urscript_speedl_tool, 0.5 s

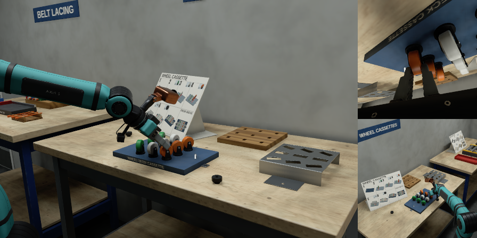R -64 344 1088, 59 75 29, -45 0 89, 17. Camera 420, -1 23 97, 100 4 0

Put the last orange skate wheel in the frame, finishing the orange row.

speedl(in_tool([0.002, 0.001, 0.002, 0.00, 0.00, 0.00]), a=5)
rq_move(163)
